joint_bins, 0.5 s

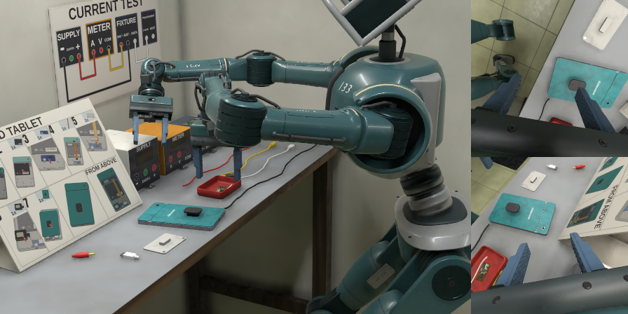R joints 90 27 -87 47 -47 82 -90, 607 -124 153, -8 72 -69, 96 24 14, 60. L joints 103 30 -94 108 101 -90 157, 406 77 136, 0 1 -100, 98 -18 0, 80. Torso joints 310. Base. Camera 195 1616 704, 10 -94 -32, -99 -10 -3

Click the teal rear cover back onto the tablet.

done
